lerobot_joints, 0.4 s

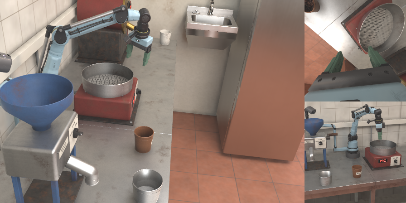R joints -16 18 70 13 93 -50, 371 158 326, -11 20 -97, -91 38 18, 77. Camera 508 -1163 890, -3 86 -51, 99 8 8
{"j1.pos": -16.3, "j2.pos": 18.0, "j3.pos": 69.7, "j4.pos": 12.7, "j5.pos": 93.0, "j6.pos": -49.8, "grip.pos": 81}

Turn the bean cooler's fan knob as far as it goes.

{"j1.pos": -17.2, "j2.pos": 20.7, "j3.pos": 76.3, "j4.pos": 16.0, "j5.pos": 93.4, "j6.pos": -66.9, "grip.pos": 76}
